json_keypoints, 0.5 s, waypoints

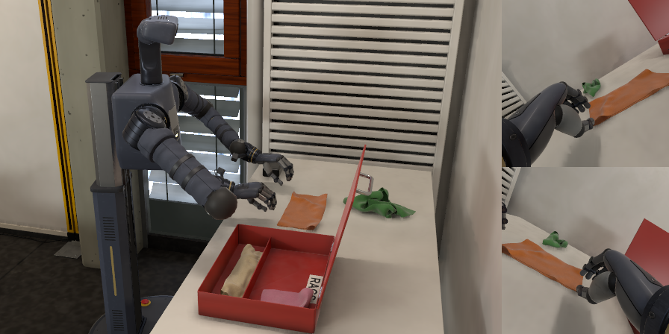R 443 -62 865, 62 11 -78, 78 -11 61, 20, tips 15 29 124, 21 64 126, 4 64 126, -13 65 121, -27 66 110. L 497 166 864, 54 -31 -78, -76 22 -61, 20, tips 15 -29 124, 21 -65 125, 4 -65 125, -12 -65 121, -28 -67 109. Base. Camera 482 -1881 1747, -5 92 -38, 100 6 0
{"right": {"points": [368.7, -75.3, 957.7, 427.7, -59.9, 852.5, 458.8, -64.5, 876.7], "thumb": [15.3, 29.3, 124.2], "index": [21.1, 63.9, 125.6], "middle": [4.4, 64.0, 125.5], "ring": [-12.9, 64.8, 121.3], "little": [-27.2, 66.4, 109.6]}, "left": {"points": [431.9, 203.4, 957.6, 481.5, 170.4, 851.5, 512.1, 161.7, 876.1], "thumb": [15.4, -29.3, 123.9], "index": [20.9, -64.7, 125.2], "middle": [3.9, -64.5, 125.2], "ring": [-12.3, -64.7, 121.5], "little": [-27.7, -66.7, 109.5]}, "base": [0.0, 0.0, 0.000]}

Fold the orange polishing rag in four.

{"right": {"points": [398.9, -77.6, 972.9, 425.4, -58.0, 849.1, 500.0, -52.7, 898.4], "thumb": [15.2, 4.6, 124.3], "index": [21.1, 89.1, 125.7], "middle": [4.4, 89.2, 125.6], "ring": [-12.9, 89.7, 121.6], "little": [-27.3, 91.4, 108.7]}, "left": {"points": [468.9, 200.2, 957.8, 524.4, 164.8, 856.9, 539.5, 159.6, 869.0], "thumb": [17.0, -50.8, 117.4], "index": [20.9, -53.4, 122.2], "middle": [3.9, -58.4, 123.3], "ring": [-12.3, -63.7, 121.5], "little": [-27.9, -66.2, 109.4]}}
